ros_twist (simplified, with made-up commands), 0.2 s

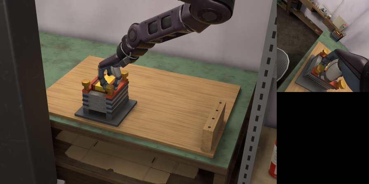R 336 -109 132, 1 1 -100, 27 96 1, 14, tips 7 25 104, 18 53 106, 5 51 105, -8 36 47, -18 35 43. Base. Camera -607 -414 700, 84 19 -51, 23 -97 1

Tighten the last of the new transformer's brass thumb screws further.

twist: {linear: {x: 0.003, y: -0.002, z: 0.000}, angular: {x: 0.00, y: 0.00, z: 0.00}}
gripper: {position: 0.000}
thumb: {thumb_x: -0.011, thumb_y: -0.040, thumb_z: 0.035}
index: {index_x: 0.001, index_y: 0.030, index_z: 0.014}
middle: {middle_x: 0.003, middle_y: 0.015, middle_z: 0.013}
ring: {ring_x: 0.000, ring_y: 0.000, ring_z: 0.000}
little: {little_x: 0.000, little_y: 0.000, little_z: 0.000}
cmd_vel: {linear: {x: 0.000, y: 0.000}, angular: {z: 0.00}}
